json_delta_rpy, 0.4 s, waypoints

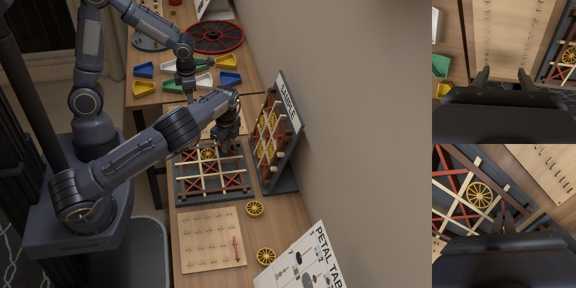R 506 72 42, 0 0 -100, 70 71 0, 5. L 401 275 112, 0 0 -100, 4 -100 0, 64. Base. Camera 372 -904 1073, 7 69 -72, 99 -13 -3

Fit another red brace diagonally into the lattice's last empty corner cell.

{"right": {"position": {"x": -0.7, "y": -0.3, "z": -17.2}, "grip": 0.00}, "left": {"position": {"x": 0.1, "y": 0.0, "z": 0.0}, "rotation": {"roll": 0.1, "pitch": 0.0, "yaw": 0.0}}}
